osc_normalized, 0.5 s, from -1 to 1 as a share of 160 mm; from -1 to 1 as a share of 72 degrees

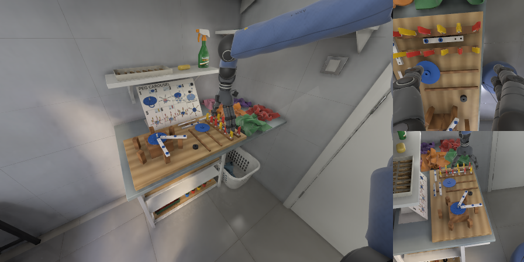R 745 -265 138, 2 0 -100, -97 -25 -2, 152, tips 0 -91 177, 15 90 178, -15 90 178. Base. Head -10 35. Camera 142 -20 515, 81 -14 -58, -17 -99 0

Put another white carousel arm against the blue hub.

[0.074, -0.380, -0.334, 0.006, 0.013, 0.067, -1.00, 0.000, 0.000, 0.000, 0.000, 0.000, 0.000, 0.000, 0.000, 0.000, 0.000, 0.000, 0.000, 0.000, 0.000]
